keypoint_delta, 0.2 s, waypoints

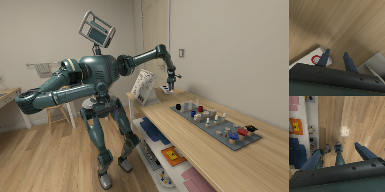R -223 376 624, 0 100 0, -73 0 -69, 110. L 257 406 1277, 0 100 0, -64 0 -76, 45. Base. Camera 484, -2 34 94, 100 5 0

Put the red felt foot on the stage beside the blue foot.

R500500500500499500500500500 L507501440509500493491500505
